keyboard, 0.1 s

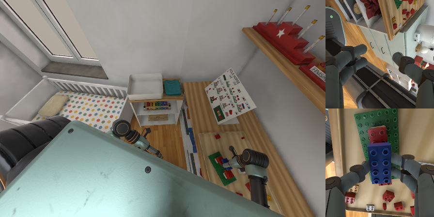R 403 757 73, -1 100 0, 97 1 26, 25, tips 0 -21 145, 12 22 146, -12 22 146. L -31 596 98, 63 68 -37, 62 -73 -30, 39, tips 0 29 146, 12 -28 147, -12 -28 147. Base. Camera 868, 0 84 54, 100 0 0

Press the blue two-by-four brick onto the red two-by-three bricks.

R> d1 f3 s3 q1 x15 L> x1
